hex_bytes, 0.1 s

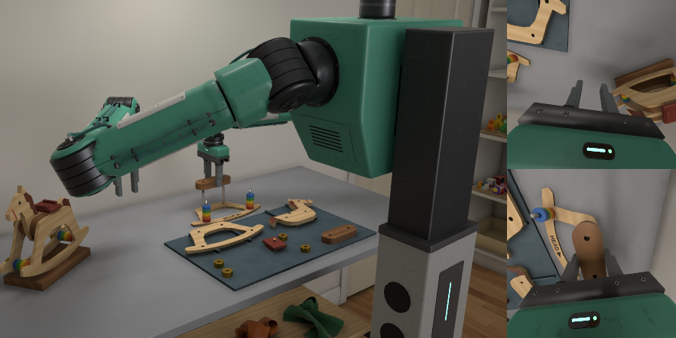R -118 576 1659, 0 100 0, -64 0 77, 46. L -323 496 1351, 1 100 0, -77 1 -64, 34. Base. Camera 673, 1 31 95, 100 -2 0

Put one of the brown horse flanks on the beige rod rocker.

802801847800800800AA8800800800800800800B04800800800
